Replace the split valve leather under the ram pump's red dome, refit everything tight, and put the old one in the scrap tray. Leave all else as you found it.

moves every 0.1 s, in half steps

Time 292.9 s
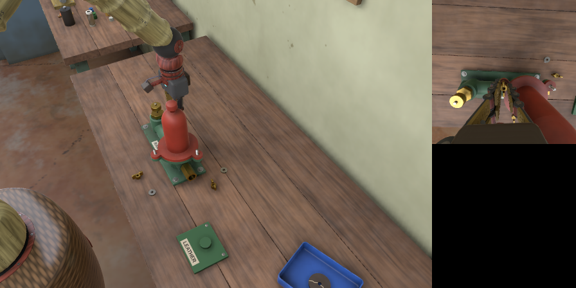C546 R463693464500600500554500416014e420548403

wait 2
R499496496
hold
R499498496
R499502496
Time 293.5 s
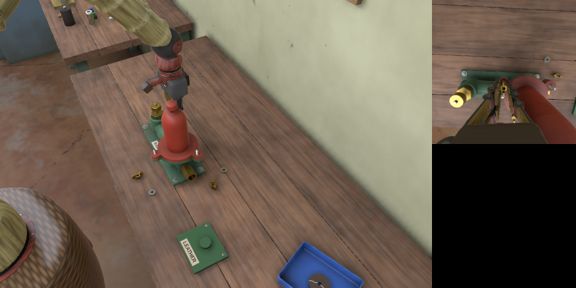C546 R462693464500600500554500416014e420548403

R499506496
R501508496
R499510496
R499510496
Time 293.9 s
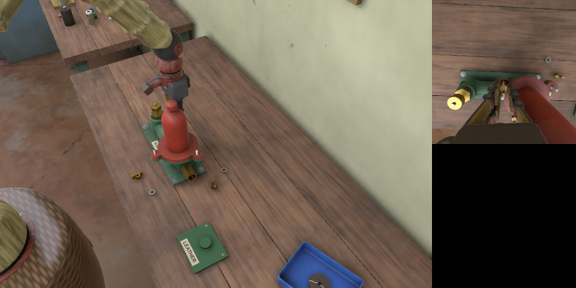C546 R463695464500600500554500416014e420549404

R501496496
R499496496
hold
hold
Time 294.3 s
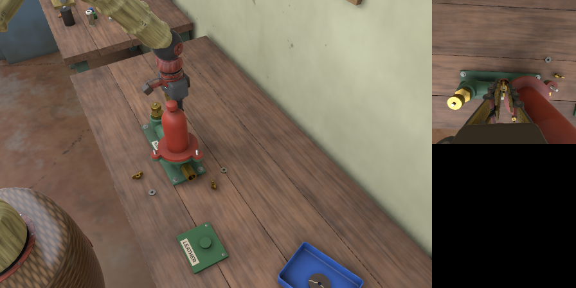C546 R463695464500600500554500416014e420549404

hold
hold
R499496496500546502500
R499498496500592502500
R499498496502618500500
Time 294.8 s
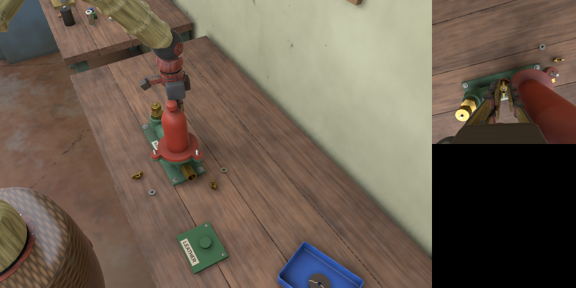C546 R462695464500600500517500401014e421549404

R499498496502618500500
R499498496500618500500
R499498496500618500500
R501498496502618500500
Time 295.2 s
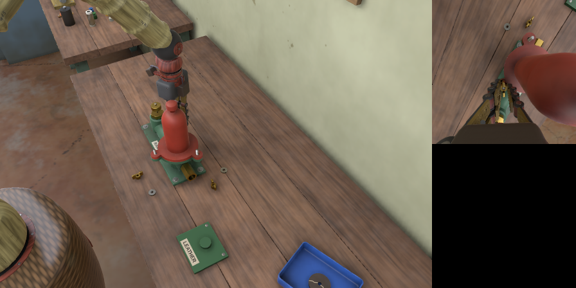C546 R462695464500600500439500421014e420549404

R501498494502618500500
R501498494500618500500
R501498494500610500510
R499498494500572500506
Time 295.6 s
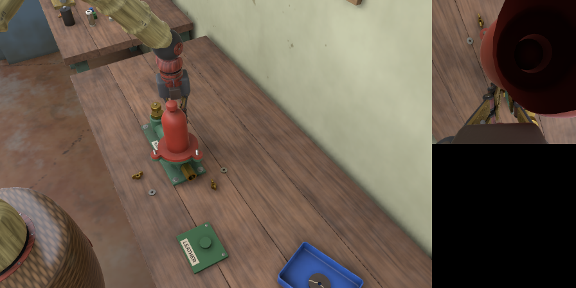C546 R462695464500600500401500486014e421549404

R499498494500530500500
hold
hold
hold
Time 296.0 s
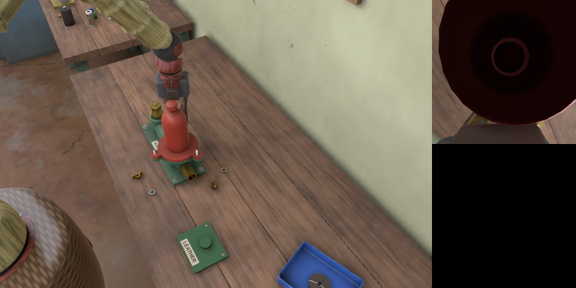C546 R462695464500600500400500492020e421549404

R500494498500498500500
R500470498500484500500
R500448498500464500500
R500454498500430500500
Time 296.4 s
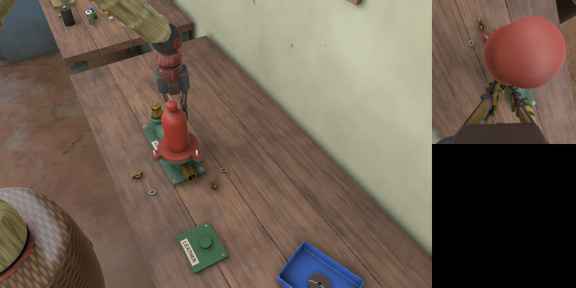C546 R462689464500600500403500476020e419546402

R501478496500402500500
R501498496500388500500
R502498498500386500500
R500498498500384500500
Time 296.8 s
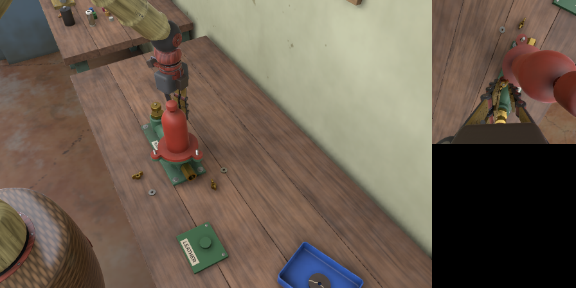C546 R462689464500600500448500415020e419545401

R500496498500384500500
R499496496500384500500
R499496496500384500500
R501496496500384500500
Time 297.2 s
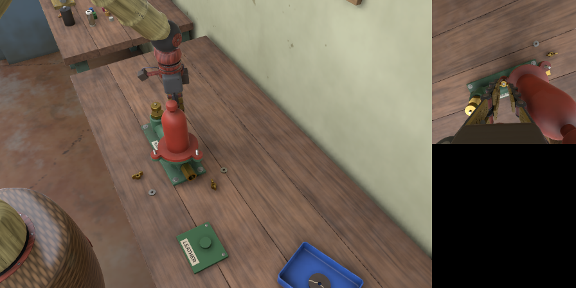C546 R462689464500600500526500403020e419545401

R500496498500384500500
R500496498500384500500
R500498498500384500500
R501498496500384500500
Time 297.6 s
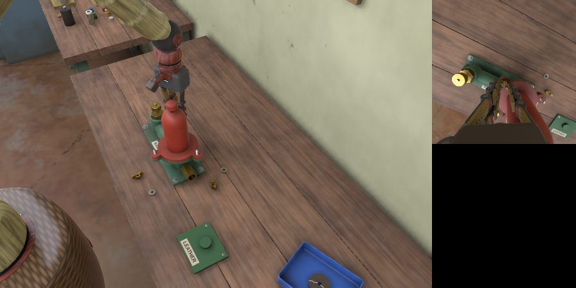C546 R462689464500600500588500453020e419545401

R501500496500394500500
R501512496500446500500
R500526498500508500500
R498522498500566500500
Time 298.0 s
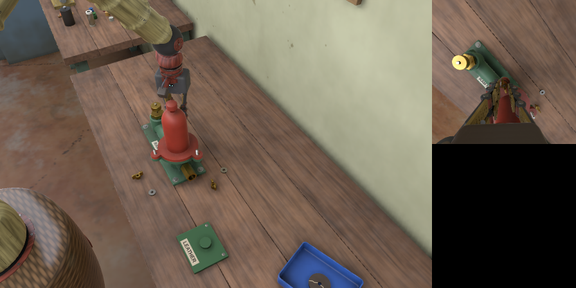C546 R462693464499600500597501475020e420547403

R500506498500600498500
R501496496502616498500
R501496496502620500500
R501496494502620500500
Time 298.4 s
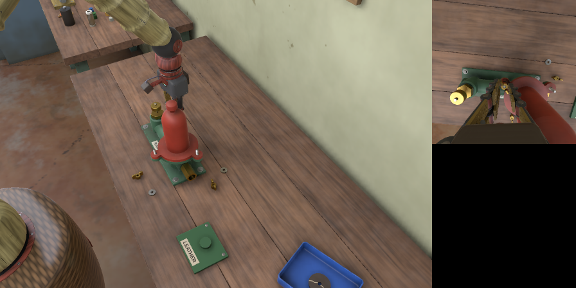C546 R462693464500600500550500413020e420548403

R501496494500620500500
R501496494500620500500
R499496496500620502500
R499496496500620502500
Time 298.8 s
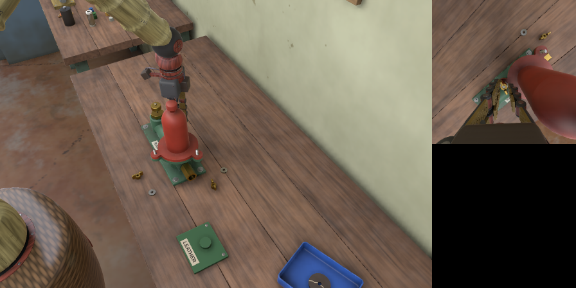C546 R463693464500600500469500405020e420548403

R499496496500620500500
R499496496500620500500
R499496496500620500500
R499496496500620500500
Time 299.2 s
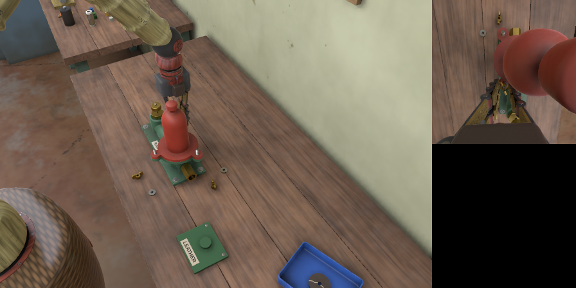C546 R462693464500600500408500460020e420548403

R500496498500620500500
R500496498502620500500
R501494496502608500500
R499480496500556500500
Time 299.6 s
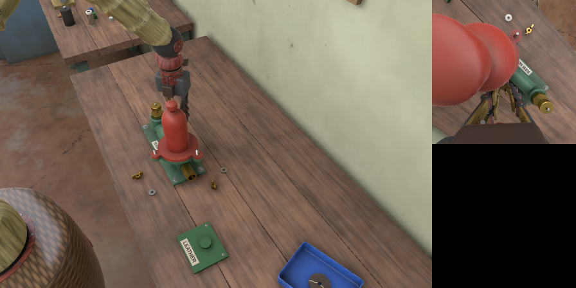C546 R462693464500600500406500535020e420548403

R498468498500494500500
R500470500500436500500
R501486496500400500500
R501496496500382500500
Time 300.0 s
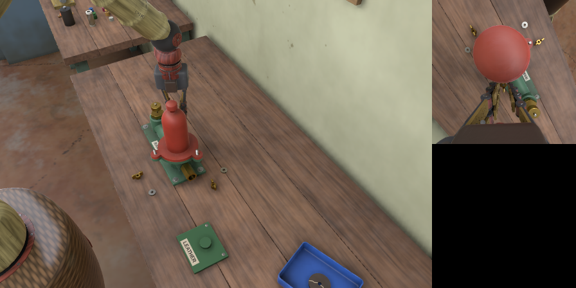C546 R462689464500600500401500488020e419546401

R500498498500380500500
R500498498500380500500
R501496496500380500500
R501496496500380500500
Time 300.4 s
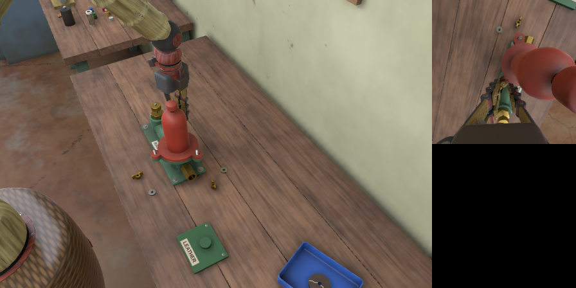C546 R462689464500600500443500418020e419546401

R501496496500382500500
R500498498500382500500
R500496498500380500500
R499496496500380500500
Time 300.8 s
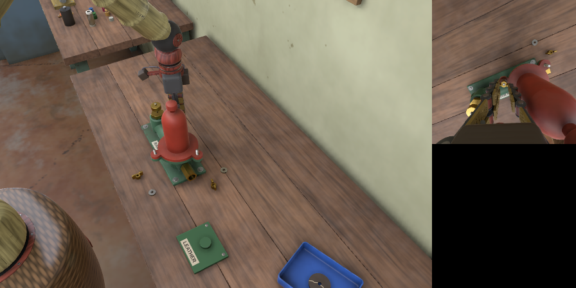C546 R462689464500600500522500403020e419546401

R499496496500380500500
R501498496500380500500
R500496498500380500500
R500496498500380500500
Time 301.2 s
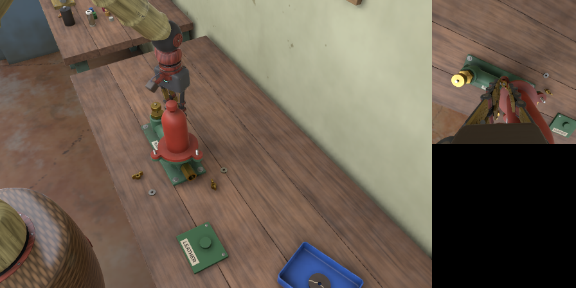C546 R462689464500600500587500451020e419546401

R500496498500388500500
R501498496500428500500
R501498496500470500500
hold
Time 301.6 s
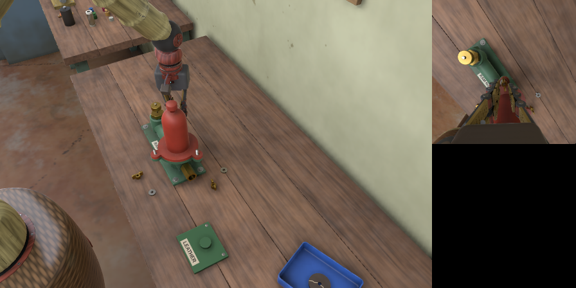C546 R462689464500600500600500493020e419546402

hold
R498512498502518500500
R498526498502538500500
R501524496500572500500
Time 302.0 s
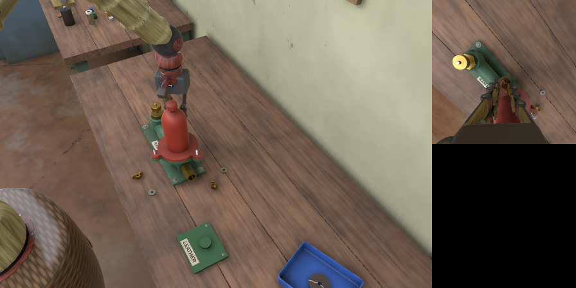C546 R462693464499600500597501475020e420547402

R502506498500600500500
R500496498500616500500
R499496496500620500500
R501496496500620500500
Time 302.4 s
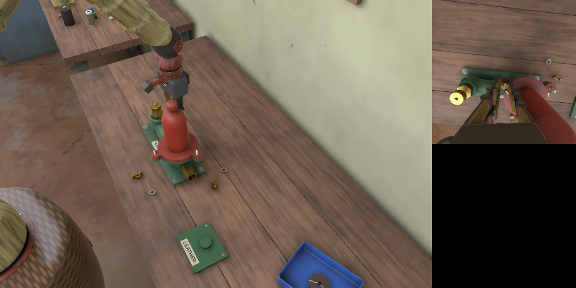C546 R462693464500600500550500413020e420548403

R501496494500620500500
R501496494500620500500
R501496494500620500500
R499496496500620500500
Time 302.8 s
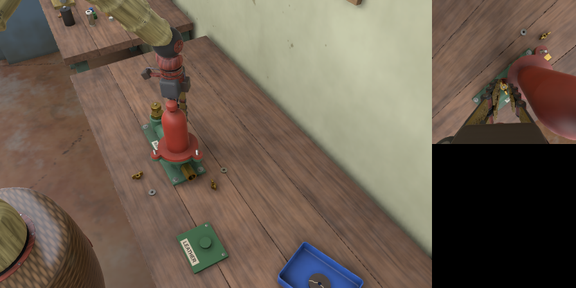C546 R463693464500600500469500405020e420548403

R499496496500620500500
R499496496500620500500
R499496496500620500500
R499496496500620500500
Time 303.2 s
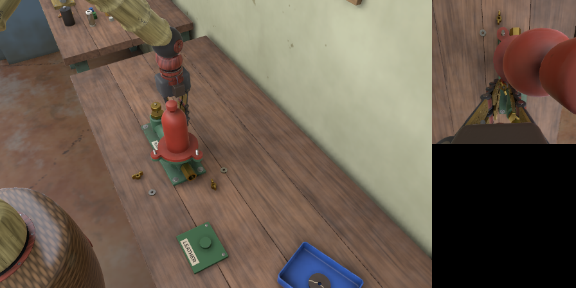C546 R462693464500600500408500460020e420548403

R500496498500618500500
R500496498500618500500
R500494498500610500500
R499480496500558500500
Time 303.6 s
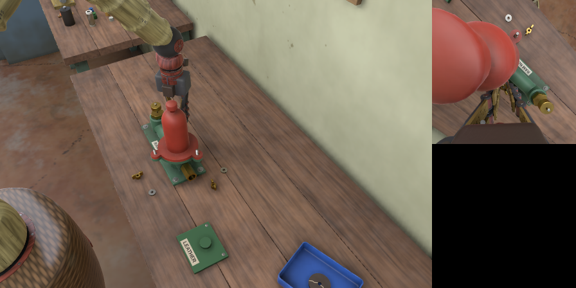C546 R463693464500600499406500535020e420548403

R499468496500494498500
R500470498502434498500
R499486496500400500500
R501496496500384500500
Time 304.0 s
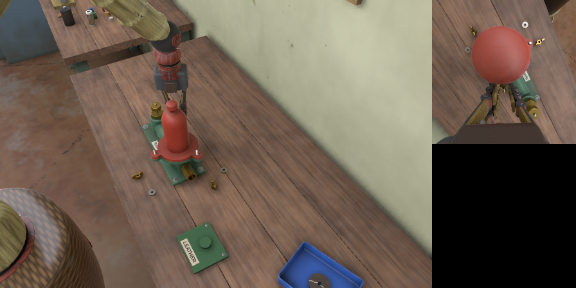C546 R462689464500600500401500488020e419546401

R502498498500380500500
R500498498500380500500
R501496496500380500500
R499496496500380500500
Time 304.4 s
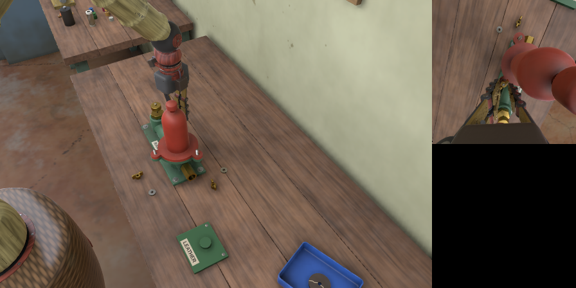C546 R462689464500600500443500418020e419546401

R501496496500380500500
R500498498500382500500
R500496498500382500500
R500496498500380500500
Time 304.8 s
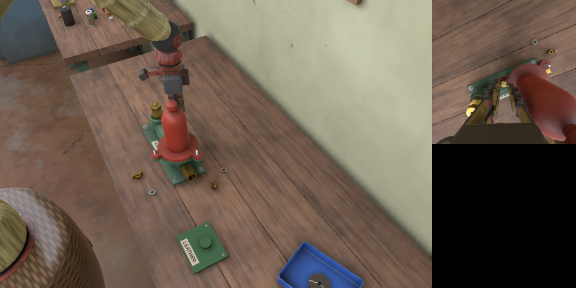C546 R462689464500600500522500402020e419546401

R501496496500380500500
R501498496500380500500
R499496496500380498500
R498496498500380498500
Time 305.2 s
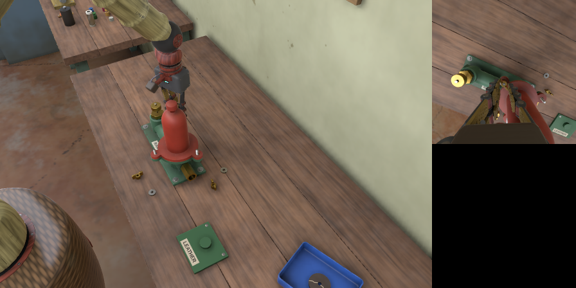C546 R462689464500600500587500451020e419546401

R498498498500390500500
R500514498500444500500
R503526496500506500500
R501524496500566500500
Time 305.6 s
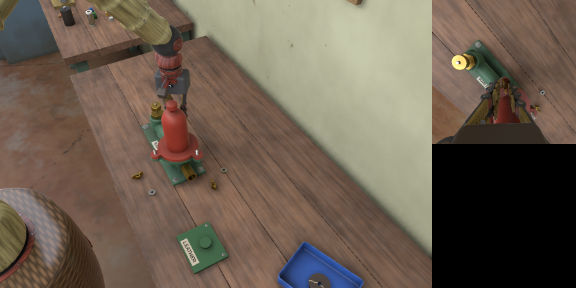C546 R462693464500600500597500476020e420547403

R500506498500600500500
R498496498502616500500
R501494496502620500500
R501496496500620500500
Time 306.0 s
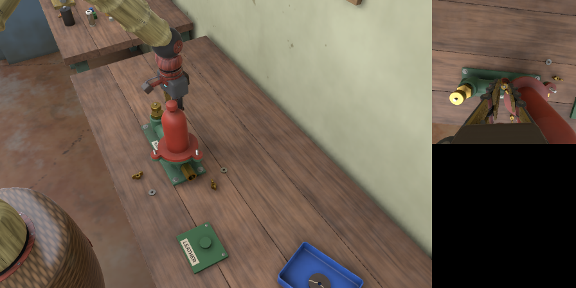C546 R462693464500600501550501413020e420548403

R501496496500620500500
R501496496500620500500
R501496494500620500500
R501496494500620500500
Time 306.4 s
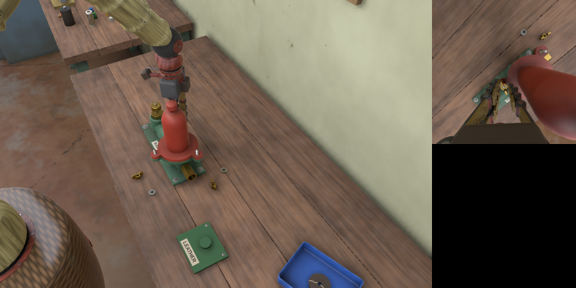C546 R463693464500600500469500405020e420548403

R499496496500620500500
R498498498502620500500
R498498498502620500500
R499498496500620500500
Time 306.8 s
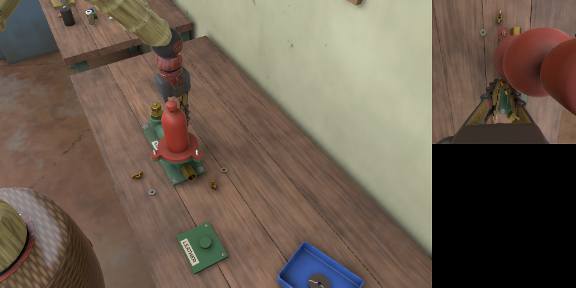C546 R462693464500600500409501460020e420548403

R499496496500620502500
R501496496500620500500
R501494496500608500500
R498480498500556500500
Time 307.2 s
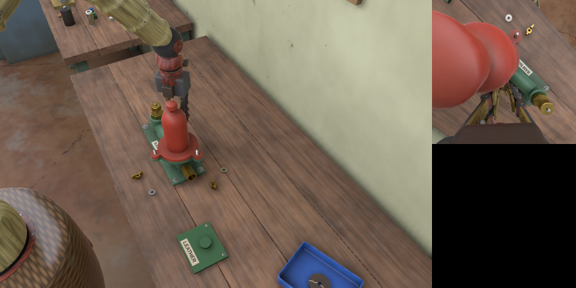C546 R462693464500600499406500535020e420548403

R498466498500494500500
R500470500502436500500
R501486496500400500500
R501498496500384500500
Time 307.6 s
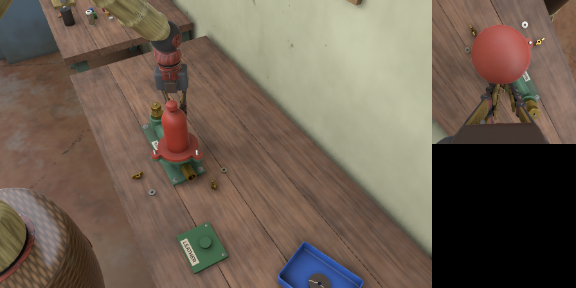C546 R462689464500600500401500488020e419546402

R502498498500380500500
R500498498500380500500
R501496496500380500500
R499496496500380500500
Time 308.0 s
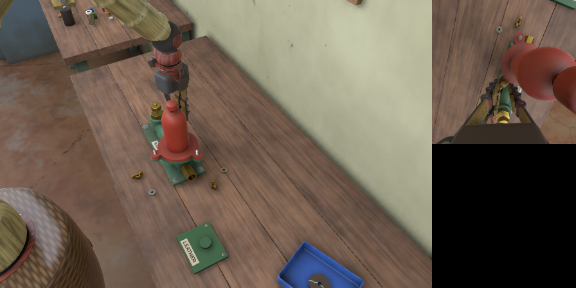C546 R462689464500600500443500418020e419546402

R501496496500380500500
R500496498500380500500
R500496498500380500500
R500496498500380500500
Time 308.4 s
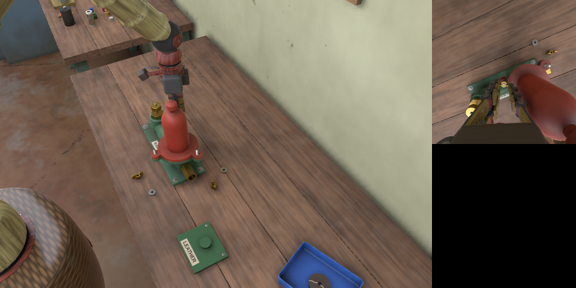C546 R462689464500600500523500403020e419546402

R499498496500382500500
R501496496500382500500
R501496496500380500500
R500496498500380500500
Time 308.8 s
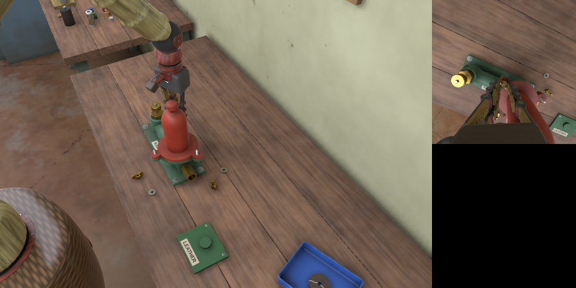C546 R462689464500600500587500451020e419546401

R498498498500388500500
R500498498500426500500
R501496496
R501496496
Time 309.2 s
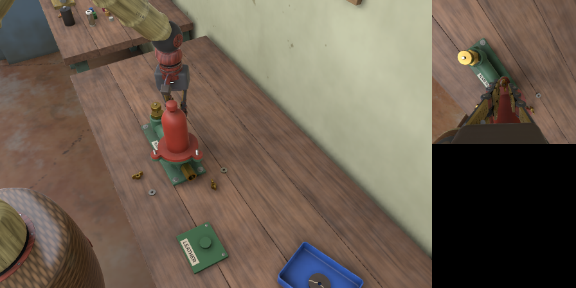C546 R462689464500600500600500492020e419546402

hold
hold
R500514498500516500500
R500528498500538500500
R499524496500572500500
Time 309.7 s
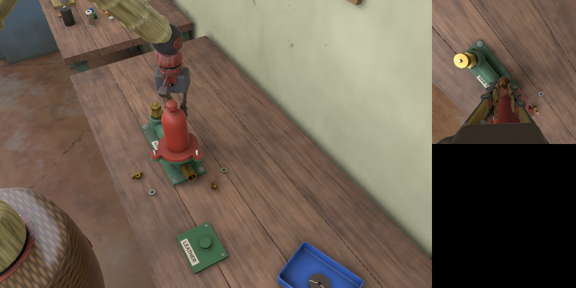C546 R462692464500600499598500480020e420548403

R500506498502600498500
R501496496502616498500
R499496494502620500500
R501496494500620502500
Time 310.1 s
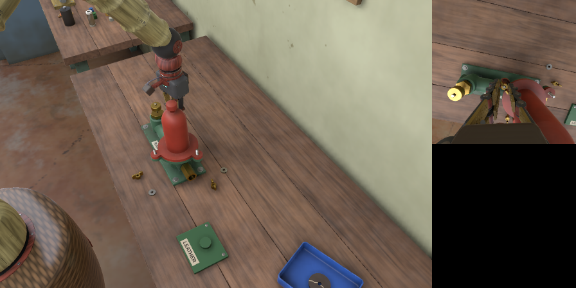C546 R462694464500600500558500419020e420548403

R501496494500620502500
R501496494500620500500
R499496496500620500500
R499496496500620500500
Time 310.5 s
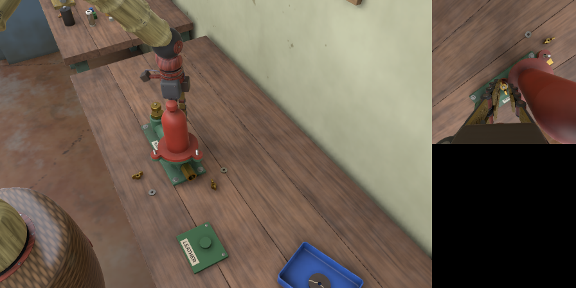C546 R463694464500600500479500402020e420548403

R499496496500620500500
R499496496500618500500
R501496496500618500500
R501496496502620500500
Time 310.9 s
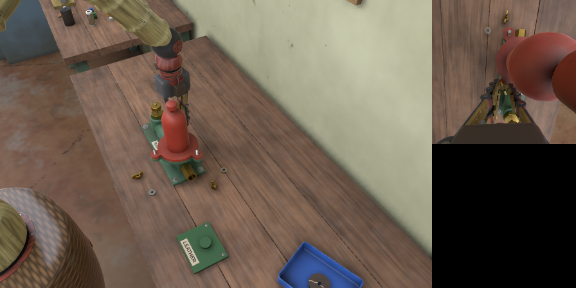C546 R462694464500600500414500450020e420548403

R500498498502620500500
R499498496500620500500
R498494498500610502500
R498480498500558500500
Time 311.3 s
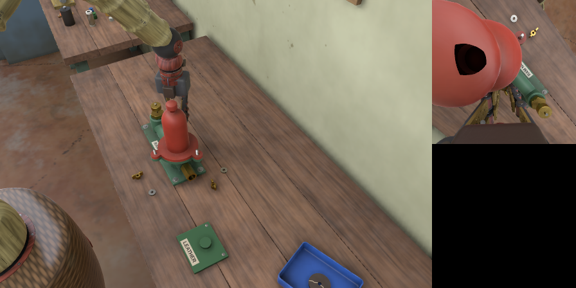C546 R462694464500600499404500529020e420548403

R500466498500494500500
R500470498500434500500
R501486496500400500500
R501498496500384500500
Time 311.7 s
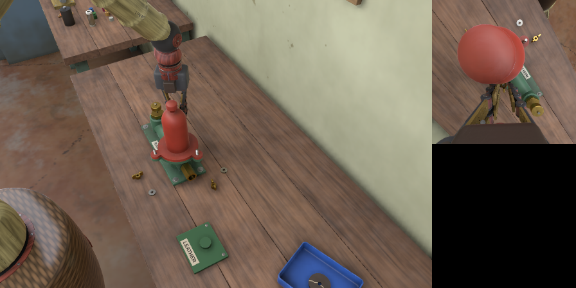C546 R462689464500600500400500498020e419546402

R500498498500380500500
R500496498500380500500
R501496496500380500500
R501496496500380500500
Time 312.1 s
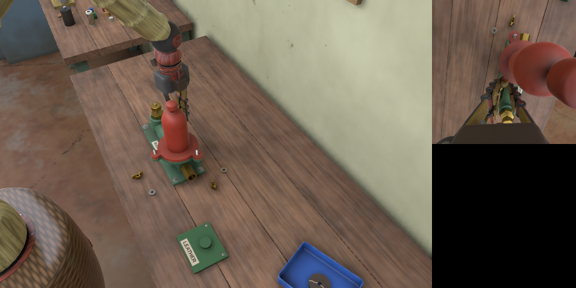C546 R462689464500600500434500425020e419546402

R501496496500380500500
R500496498500380500500
R500496498500380500500
R498498498500382500500
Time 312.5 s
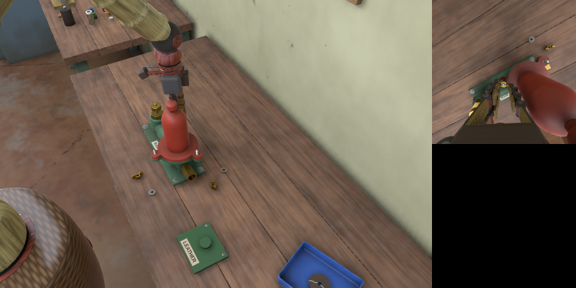C546 R462689464500600500512500401020e419546402

R499498496500382500500
R501496496500380500500
R501496496500380500500
R500496498500380500500
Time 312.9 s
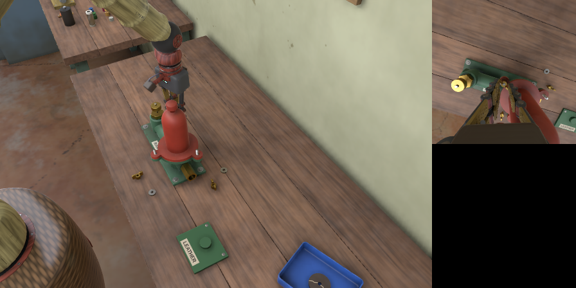C546 R462689464500600500582500442020e419546401

R500500498500390500500
R500512498500444500500
R501526496500506500500
R499522496500566500500
